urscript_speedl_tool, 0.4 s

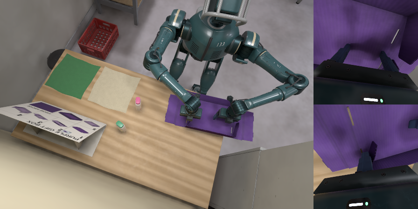R 247 1023 299, 15 99 -3, 96 -15 -22, 0. L 454 1048 298, 0 100 -1, 98 0 -22, 89. Base. Camera 1883, 5 94 35, 100 -5 0

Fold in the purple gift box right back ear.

speedl(in_tool([-0.045, 0.072, 0.011, -0.05, 0.00, 0.00]), a=5) # right
rq_move(255) # right
speedl(in_tool([0.000, 0.000, 0.000, 0.00, 0.00, 0.00]), a=5) # left
rq_move(49) # left
set_base([0.000, 0.000, 0.000])
